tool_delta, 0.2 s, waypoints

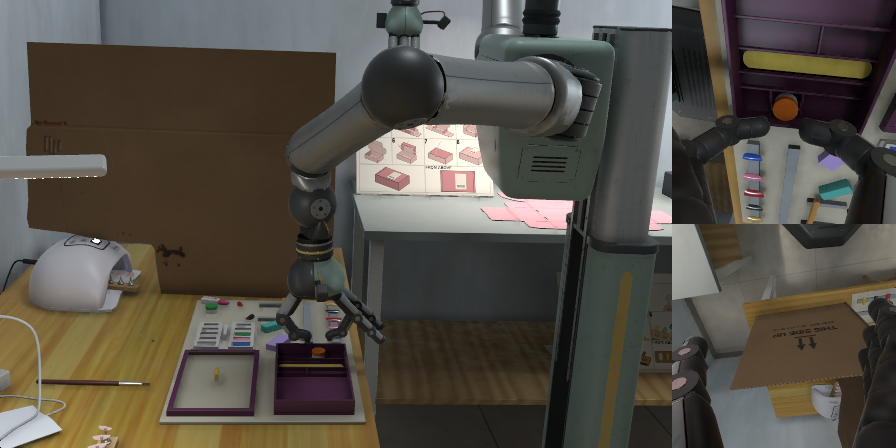R 143 132 1673, 0 100 0, -2 0 -100, 126, tips 0 -75 145, 23 74 147, 0 74 147, -23 74 147. L -11 524 1178, 7 100 2, -100 7 -6, 21, tips 0 21 129, 23 -99 133, 0 -18 131, -23 -103 129. Base. Camera 565, 1 27 96, 100 -3 0

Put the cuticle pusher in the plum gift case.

R500500500 L500499498500500500501t500500500i500496496m500501500r500501500 B500500500
